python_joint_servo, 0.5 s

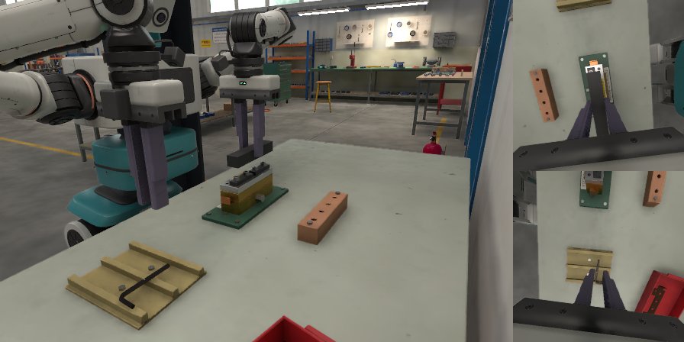R joints 115 60 -97 99 -75 103 -48, 443 -326 945, 1 0 -100, 100 -3 0, 19. L joints 120 11 -102 92 -60 84 -13, 404 -4 932, 0 1 -100, -100 -1 0, 28. Torso joints 237. Base. Camera 819 -623 1137, -52 79 -33, 84 54 -3
right.servo_j([2.007, 1.048, -1.685, 1.734, -1.314, 1.790, -0.836])
right.gripper.move(0.019)
left.servo_j([2.101, 0.195, -1.784, 1.613, -1.050, 1.469, -0.227])
left.gripper.move(0.028)
torso.move(0.237)
base.move(0.000, 0.000, 0.000)

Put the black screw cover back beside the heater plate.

right.servo_j([2.014, 1.048, -1.695, 1.734, -1.311, 1.785, -0.838])
left.servo_j([2.072, 0.142, -1.796, 1.567, -1.072, 1.443, -0.225])
left.gripper.move(0.023)
